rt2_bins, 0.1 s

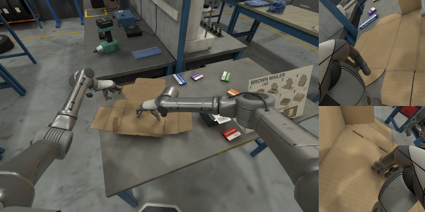R 622 100 16, 2 3 -100, 20 98 4, 104, tips 9 -12 132, 25 113 135, 6 113 135, -12 113 131. L 746 322 58, 12 -13 -98, -59 79 -18, 28, tips 15 -20 122, 16 -82 123, 7 -47 80, -11 -44 71. Base. Head 3 49. Camera 130 5 698, 65 4 -76, 6 -100 0

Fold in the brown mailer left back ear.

0 128 128 128 128 128 128 25 128 128 128 128 128 128 128 128 128 128 128 128 129 128 117 128 128 128 186 128 128 128 128 128 128 128 128 128 128 128 128 128 128 128 128 128
